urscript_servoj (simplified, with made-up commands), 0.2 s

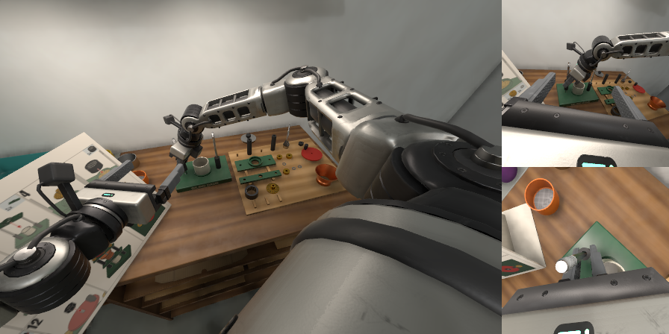R joints 87 41 -106 81 -97 45 17, 595 -196 84, 42 22 -88, 47 -88 0, 18. L joints 85 29 -106 124 -13 -47 -82, 431 -88 241, 63 -76 -17, -77 -64 0, 106. Torso joints 400. Base. Head -44 44. Camera 99 -57 497, 52 -50 -69, -70 -72 0
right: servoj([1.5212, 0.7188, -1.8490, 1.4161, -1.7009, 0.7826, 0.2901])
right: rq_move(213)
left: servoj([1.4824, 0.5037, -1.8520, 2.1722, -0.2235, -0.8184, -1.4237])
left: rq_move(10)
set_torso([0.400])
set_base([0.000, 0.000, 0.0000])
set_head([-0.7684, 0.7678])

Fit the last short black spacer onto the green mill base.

right: servoj([1.4864, 0.7043, -1.8554, 1.3918, -1.7232, 0.7502, 0.2958])
right: rq_move(254)
left: servoj([1.4808, 0.5038, -1.8521, 2.1714, -0.2250, -0.8177, -1.4233])
set_base([0.000, 0.000, -0.0004])
